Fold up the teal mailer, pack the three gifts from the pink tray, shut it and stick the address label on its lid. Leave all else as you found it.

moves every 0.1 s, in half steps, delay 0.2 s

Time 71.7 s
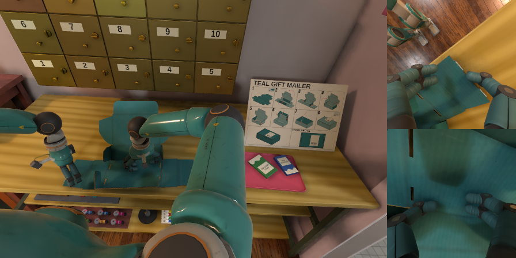C541 R455660375492599512408497462045t500468629i512531630m488531631e520570338 L393653355503598482426514566047t500534631i512469631m488469630e334566329

L520474498524540463500
L523482498529546459500e451488453
L524490497531546458500
L527500497527544462500
L522514493518536476500
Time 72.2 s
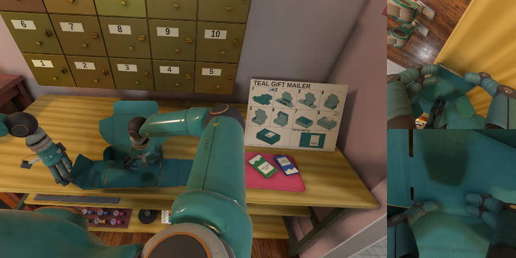C541 R455660375492599512408497462045t500468629i512531630m488531631e520570338 L397647355528596499456514589044t500531628i512469631m488469630e323562320

L519522487513526490500t500500501
L517526483513524498500
L514524483514528502500t500501501
L509508489519530503500t500501501
L507492495521528503500t500501501
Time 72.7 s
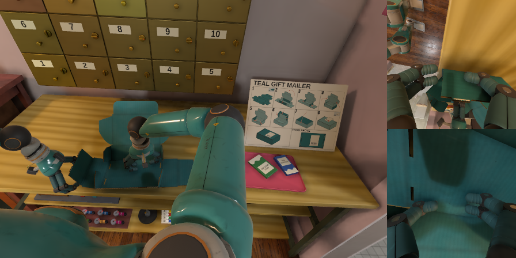C541 R455660375492599512408497462045t500468629i512531630m488531631e519570338 L402651352542591503485503599044t500530629i512469631m488469630e319566315

L504490501514516502500t500501501
hold
hold
L500500503
L500498503500502500500
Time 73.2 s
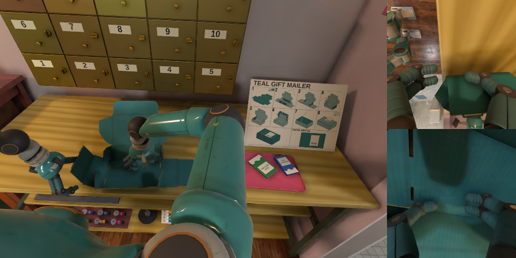C541 R455660375492599512408496462045t500468629i512531630m488531631e519570338 L403650351542591508501491600045t500532630i512469631m488469630e318566315

L503492503509512502500t500501501
L507484504520524504500
L512476508529538506500
L515470513536548510500e505480507
Ri500508506 L521472521541552511500e510480513
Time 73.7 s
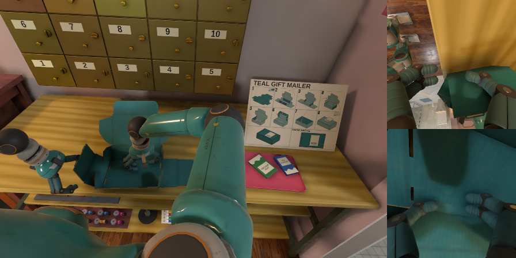C541 R455660375492599512408497462045t500468629i512531630m488531631e519570338 L404647351541590512513481597046t500533631i512469631m488469630e318565315

L525480529541554514500
L527488536541554517500
L530490539543550518500
L533496539544548519500
L534500537543548521500t500501500
